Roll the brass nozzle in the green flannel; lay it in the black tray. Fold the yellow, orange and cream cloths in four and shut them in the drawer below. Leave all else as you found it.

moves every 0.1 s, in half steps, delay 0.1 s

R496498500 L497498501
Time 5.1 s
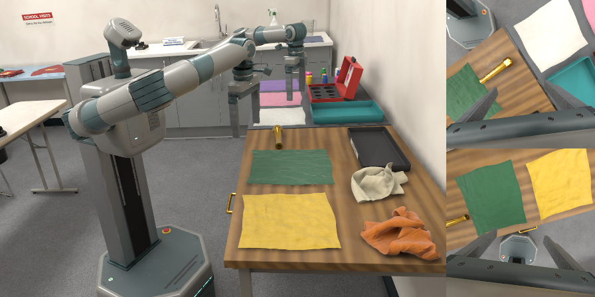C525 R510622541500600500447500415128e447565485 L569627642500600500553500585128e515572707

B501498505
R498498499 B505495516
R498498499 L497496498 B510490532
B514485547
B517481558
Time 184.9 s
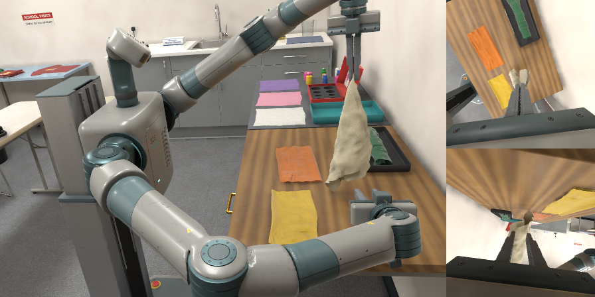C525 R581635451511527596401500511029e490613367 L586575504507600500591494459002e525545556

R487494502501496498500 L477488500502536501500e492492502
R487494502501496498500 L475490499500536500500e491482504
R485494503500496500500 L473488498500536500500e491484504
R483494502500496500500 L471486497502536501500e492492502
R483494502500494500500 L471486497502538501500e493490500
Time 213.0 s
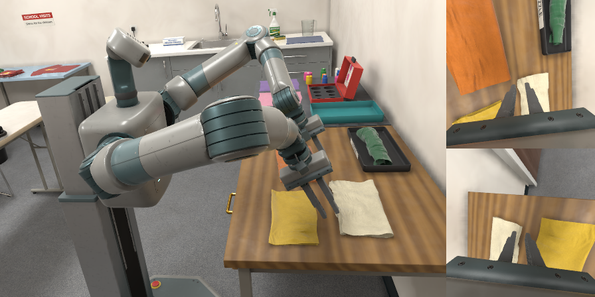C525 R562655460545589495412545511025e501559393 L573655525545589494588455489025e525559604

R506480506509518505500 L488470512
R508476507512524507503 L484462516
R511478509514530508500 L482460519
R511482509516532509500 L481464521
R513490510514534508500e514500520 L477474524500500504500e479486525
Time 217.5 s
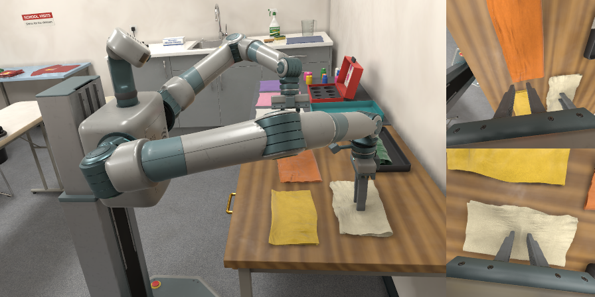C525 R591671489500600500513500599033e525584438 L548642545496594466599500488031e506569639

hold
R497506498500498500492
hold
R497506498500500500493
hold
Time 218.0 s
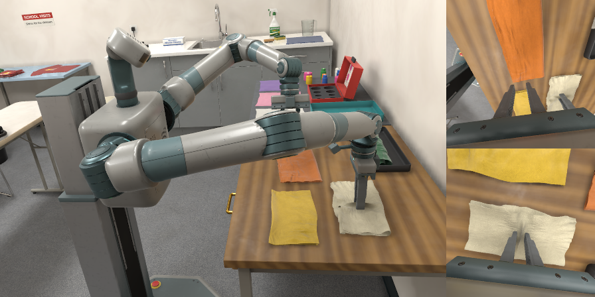C525 R591671489501600500512500599014e525583438 L548642545496594466599500488031e506569639

R497506498500500500494
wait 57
L499498497
hold
hold
hold
R497502498
R497494498
R497484498
R497472498500500500495
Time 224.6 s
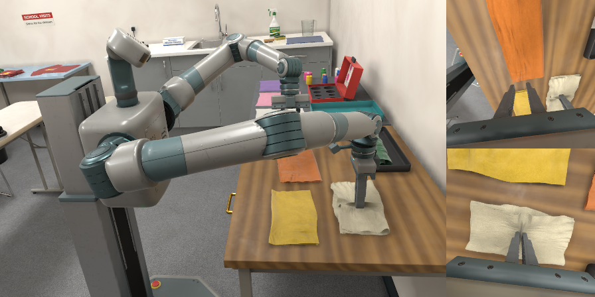C525 R591670489500600500512500599006e525583437 L549642545496594466599500488031e506569639

R497462498 L497498498
R496456500
R496456500
R496454500
R494450499
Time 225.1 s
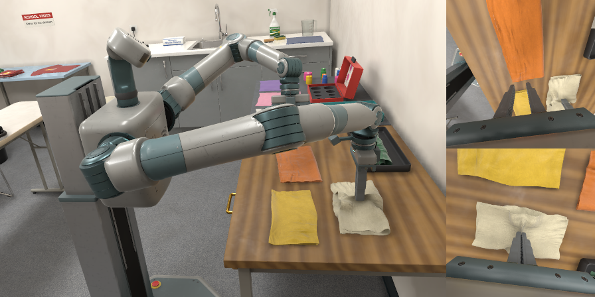C525 R591663489500600500512500599002e524579437 L548642545496594466599500488031e506569639

R491446499
R488442500
R488440500
R488438500
R487440499
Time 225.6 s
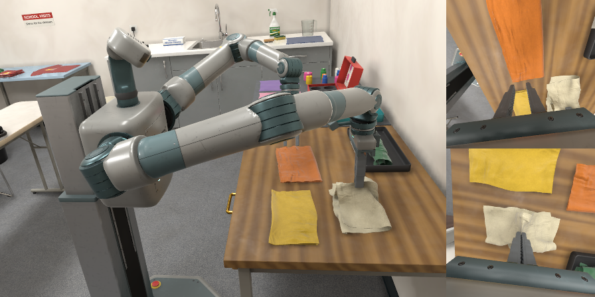C525 R590651489501600500513500599002e522573437 L548642545496594466599500488031e506569639

R487442499
R487446499
R488452500
R488458500
R491470499
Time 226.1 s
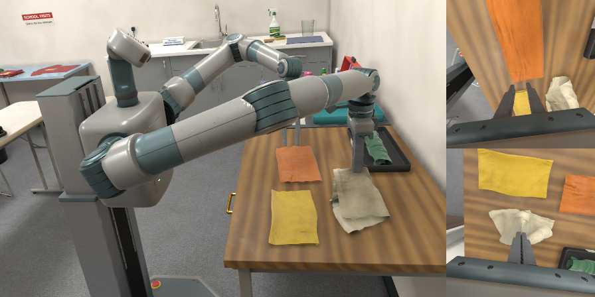C525 R587638489500600500512500599002e520565436 L548642545496594466599500488031e506569639

R494478499
hold
hold
hold
hold
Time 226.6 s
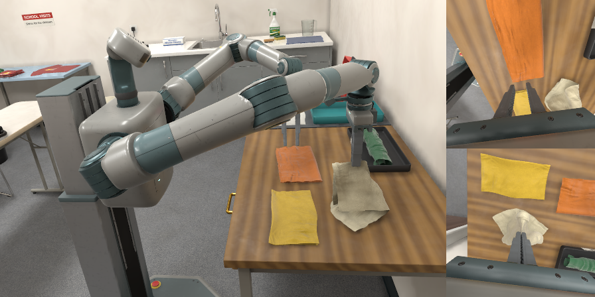C525 R587635489500600500513500599002e519564436 L548642545496594466599500488031e506569639

R497498498
hold
hold
hold
hold
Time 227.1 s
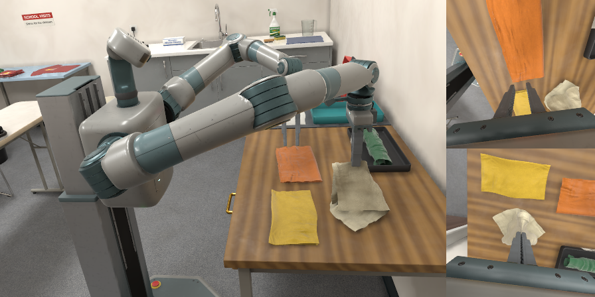C525 R587635489500600500512500599002e519564436 L548642545496594466599500488031e506569639

hold
R502500497
R510502494499500497500
R523506493500500493500
R535508492499500490500
R543512490498500487500
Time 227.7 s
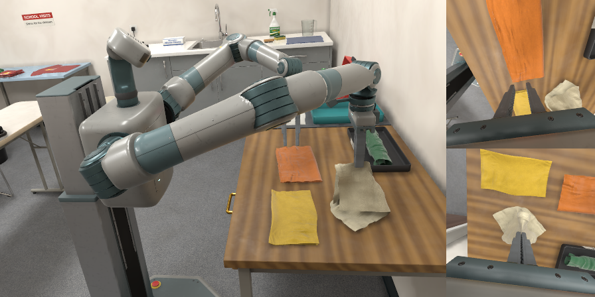C525 R591636489503600499512500599002e520565437 L548642545496594466599500488031e506569639

R547514491499500486500
R547516491499500486500
R547518491499500486500
R546524492499500486500
R546530492497500485500
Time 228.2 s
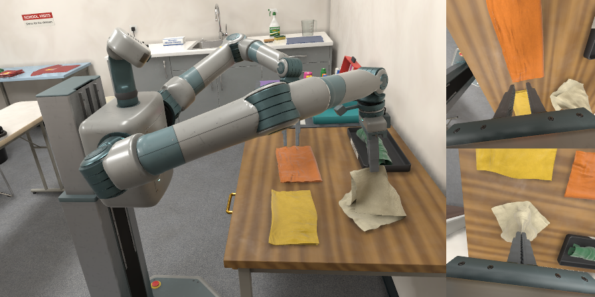C525 R601640487512599499513500599002e521568439 L548642545496594466599500488031e506569639

R547538491497500485500
R547546491497500485500
R548552489497500485500
R547556491499500486500
R543554493499500486500
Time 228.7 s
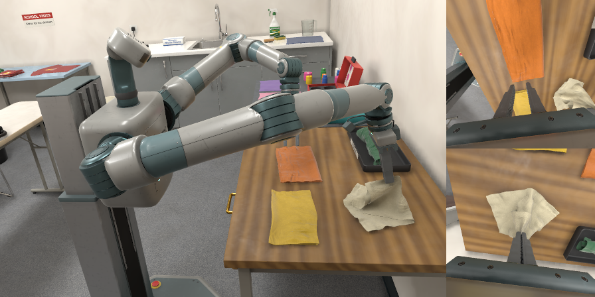C525 R613651485524597497512500599002e524577443 L548642545496594466599500488031e506569639

R538548494498500487500
R528536496499500490500
R519526495500500493518
R512514495
R505504496501500498506
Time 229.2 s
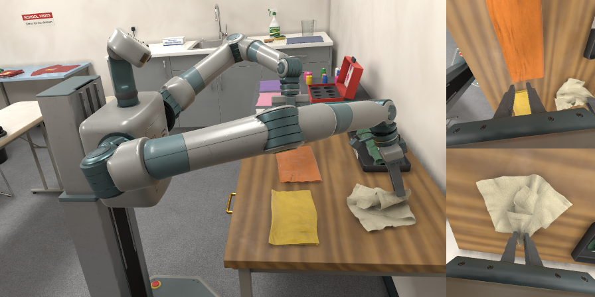C525 R620660485530595496512500599020e526584445 L548642545496594466599500488031e506569639

R497488498
R491470499501500503505
R487448499500500504500
R485436498500500507505
R485436498501500505500
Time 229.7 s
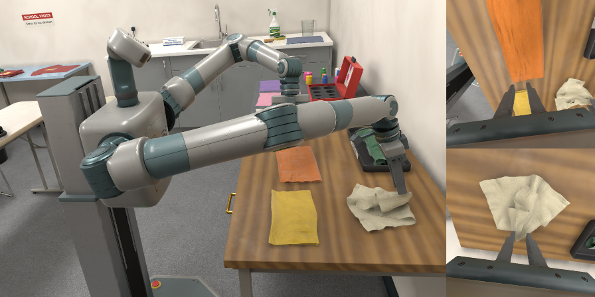C525 R619653485528596496512500599034e525581446 L548642545496594466599500488031e506569639

R486450496501500505500
R489470498
hold
hold
hold
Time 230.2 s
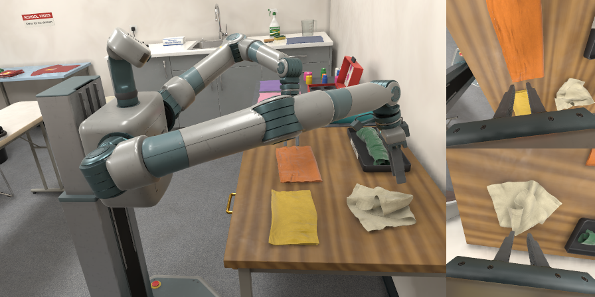C525 R618646485525597497512500599034e525578447 L549642545496594466599500488031e506569639

hold
R496498495499490502500 L499498497
R494498494499480502500 L503498495501502498500
R492500493496472502500 L508500491
R488500493496470502500 L513500486503504499500
R484500491495468504500 L519502483504506498500
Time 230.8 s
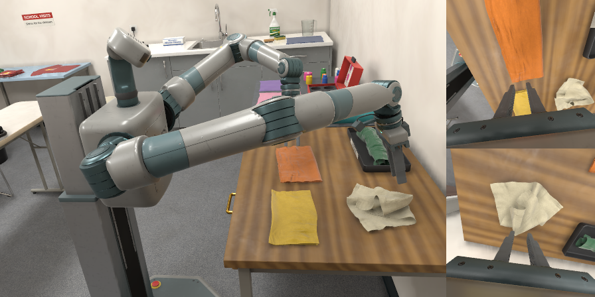C525 R617646484524597499500501600034e525578445 L550642544496594467599500487031e508568638

R484500488497468505500 L524502482505506499500
R481502484497466505500e497500485 L528504479506508497500
R480504483497464505500e498502480 L530506476506508497500
R476504481495464504500 L535508472506510497500
R474504480495464504500 L538508471506510497500e537492445
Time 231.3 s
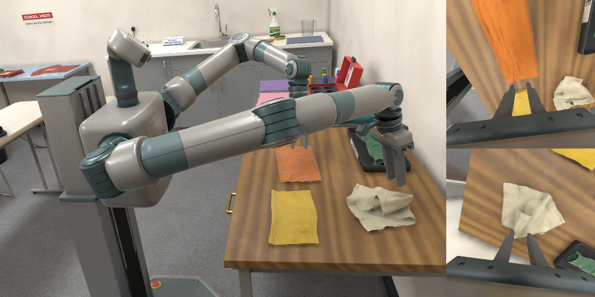C525 R614647481521598502474504596034e524577439 L556643540495596471598499481031e514567629

R473506479495462504500 L541508469509510496500
R474506478497462505500 L544508468509510496500
R472506477497460505500 L546508464509512496500
R471508474497460505500 L549510464507512495500
R470508476495460504500 L549512464510512494500
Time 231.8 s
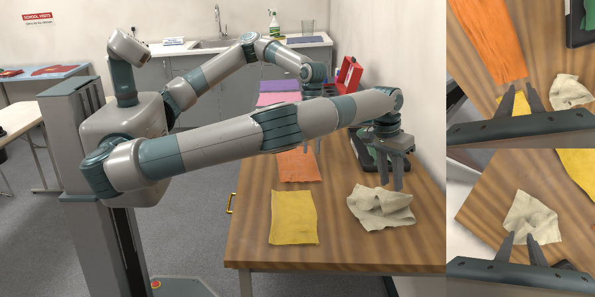C525 R609649477517598504446506584034e523577430 L566646533495597478596499472031e523566616

R471508474495460504500 L551512465510512494500
R470508476494460506500 L552512463510512494500e535506423
R469510473496460507500 L552514463510512494500e534508422
R470510476497460505500 L552514463510512494500e532510421
R470510476497460505500 L551514465510512494500e531518423
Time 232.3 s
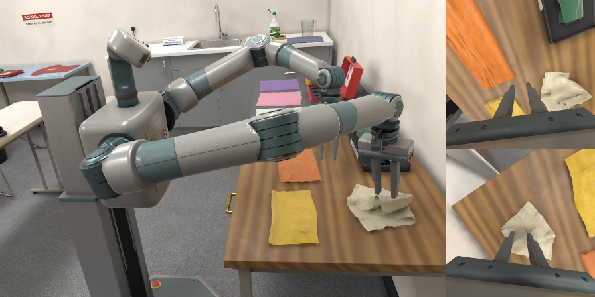C525 R603651471512599505422506563034e521578423 L579649525496599486593499463031e531568600

R470510476495462504500 L548514465509512496500e528520424
R472510477494462506500 L547514467507512495500e525520425
R474510478495462504500 L544516468507512495500
R474512480495462504500 L543516470507510495500
R475512479495464504500 L539516472507510495500
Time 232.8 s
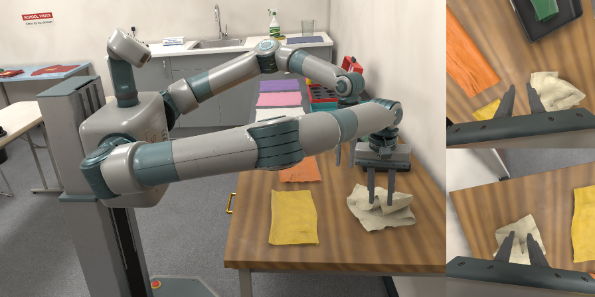C525 R598654466507600504408505539034e520579418 L589652519497600492589499455031e535571587

R477514480496464507500 L536516475507508495500
R480514483497464505500 L532518477507508495500
R483514485497466505497 L530516480506508497500
R485514486495468504500 L523518484504506498500
R487514490495468504500 L519516488504504498500
